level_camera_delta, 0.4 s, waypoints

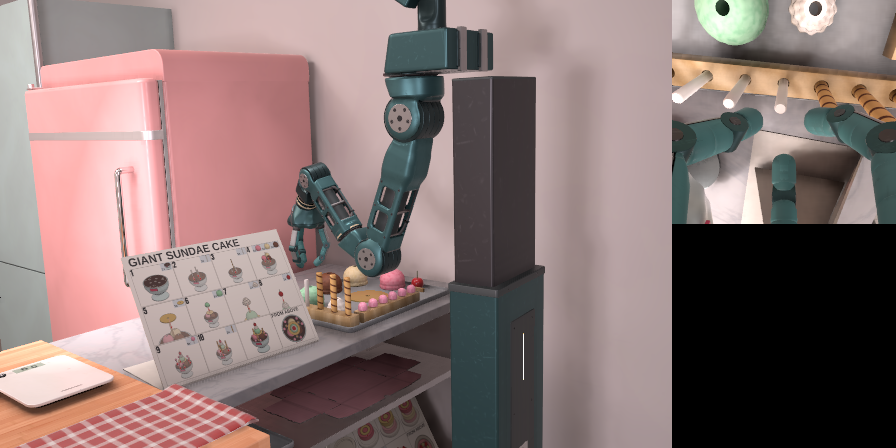R -94 398 1817, -3 100 2, 40 3 -92, 35, tips 0 -26 153, 22 13 153, -22 13 153. Base. Camera 563, -1 16 99, 100 4 0

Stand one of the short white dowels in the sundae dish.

R496530504497500497501t500500500i500500499m500500499 B500500500
